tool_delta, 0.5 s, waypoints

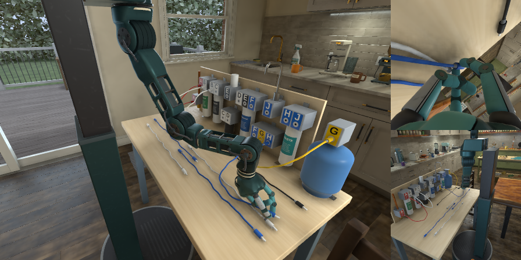R 247 555 451, 53 77 -35, 64 -64 -42, 22, tips 0 29 107, 15 9 154, -9 5 151. Base. Camera 579, 0 46 89, 100 0 0

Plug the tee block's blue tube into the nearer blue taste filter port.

R489589365500507489485t500500500i479488487m519489486 B500500500
